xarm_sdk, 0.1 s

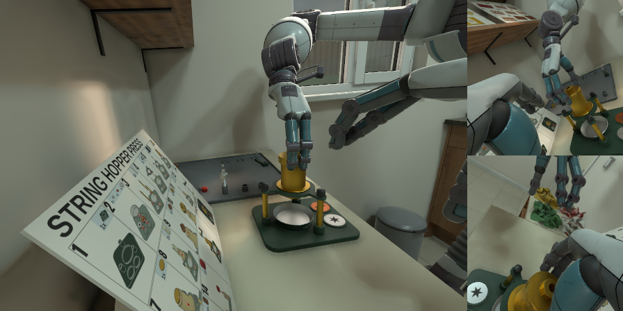R 595 -29 186, 1 0 -100, 16 99 0, 71, tips 21 12 153, 34 103 154, 9 103 155. L 535 192 234, 26 -36 -90, -51 73 -45, 119, tips 21 14 152, 30 -130 154, 6 -130 154. Base. Camera 742 435 344, -1 -95 -30, -100 4 -7
right.set_servo_cartesian([594.9, -29.1, 186.3, -179.9, 0.9, 170.5])
right.set_gripper_position(504)
right.move_thumb(21.2, 12.3, 153.2)
right.move_index(34.2, 103.4, 154.5)
right.move_middle(9.3, 103.1, 154.7)
left.set_servo_cartesian([535.4, 191.9, 234.0, -153.6, 0.2, -144.9])
left.set_gripper_position(850)
left.move_thumb(21.4, 13.6, 151.9)
left.move_index(29.9, -129.7, 153.6)
left.move_middle(5.8, -130.3, 154.4)
base.move(0.0, 0.0, 0.0)

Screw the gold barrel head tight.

right.set_servo_cartesian([595.6, -29.8, 185.3, -179.5, 0.5, 187.0])
right.set_gripper_position(507)
right.move_thumb(21.3, 11.7, 153.1)
right.move_index(34.2, 104.0, 154.5)
right.move_middle(9.4, 102.9, 154.7)
left.set_servo_cartesian([535.8, 191.9, 233.9, -153.5, 0.2, -144.9])
left.move_thumb(21.3, 13.5, 151.9)
left.move_index(30.0, -129.6, 153.6)
left.move_middle(5.8, -130.1, 154.5)
base.move(0.1, 0.1, 0.0)
